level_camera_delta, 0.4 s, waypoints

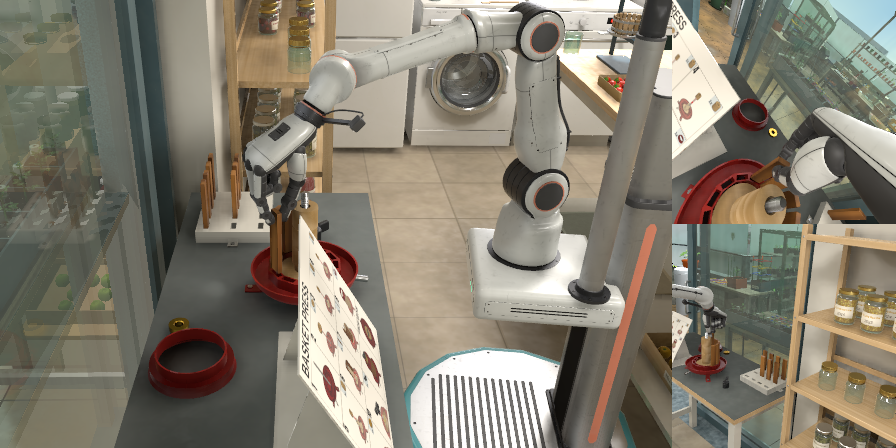R -101 668 1218, -2 100 -1, -87 -2 -50, 0, tips 22 54 176, 23 81 178, 9 64 89, -14 61 79, -31 59 72. Base. Camera 870, 1 49 87, 100 -2 0

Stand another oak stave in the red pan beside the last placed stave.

R500510500501500499500t501507498i501492497m500500500r500500500l501500500
